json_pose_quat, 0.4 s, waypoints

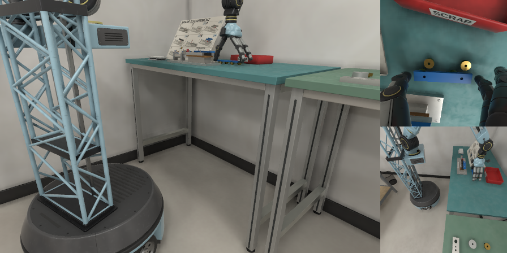R 678 -339 883, 1 0 -100, -25 -97 0, 152, tips 0 -90 176, 30 116 164, 0 86 179, -30 114 165. Base. Camera -510 -825 951, 80 49 -35, 53 -85 1
{"arm": {"position": [0.678, -0.339, 0.883], "rotation": [0.001, -0.992, 0.124, -0.003], "gripper": 0.152, "thumb": [0.000, -0.090, 0.176], "index": [0.030, 0.116, 0.164], "middle": [0.000, 0.086, 0.179], "ring": [-0.030, 0.114, 0.165]}, "base": [0.000, 0.000, 0.000]}

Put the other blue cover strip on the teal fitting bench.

{"arm": {"position": [0.678, -0.340, 0.886], "index": [0.030, 0.124, 0.158], "ring": [-0.030, 0.124, 0.157]}}
